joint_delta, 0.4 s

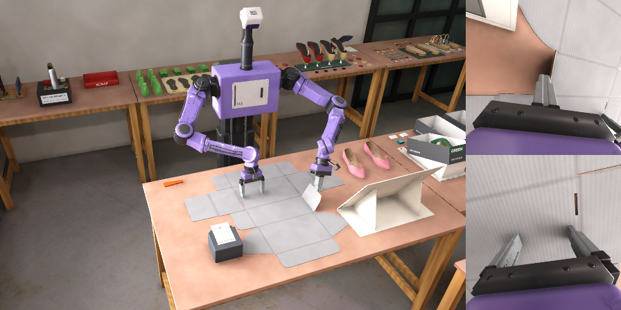R joints 62 36 88 101 29 88 42, 467 -96 17, 17 1 -98, 6 -100 0, 94. L joints 60 48 104 90 49 66 30, 593 192 75, 34 -25 -91, 5 -96 28, 0. Torso joints 790. Base. Camera 1868 -647 1255, -79 25 -56, 30 96 1

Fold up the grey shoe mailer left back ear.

R491492496485497490502501 L589330386430339648580501 T499
